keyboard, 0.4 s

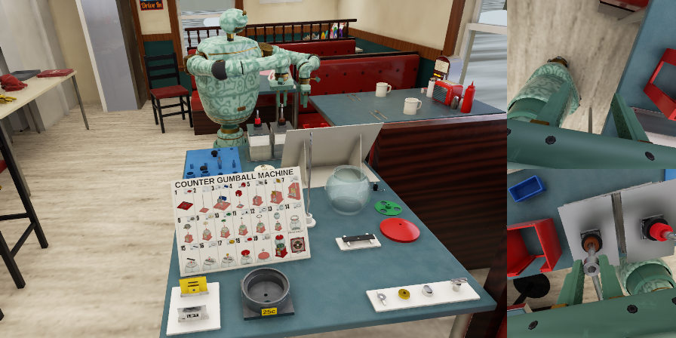R 122 513 1684, 1 100 0, -99 1 -11, 21. L 269 599 1943, 0 100 0, 12 0 -99, 56. Base. Camera 778, -2 46 89, 100 4 0

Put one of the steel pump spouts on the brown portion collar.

R> f6 x21
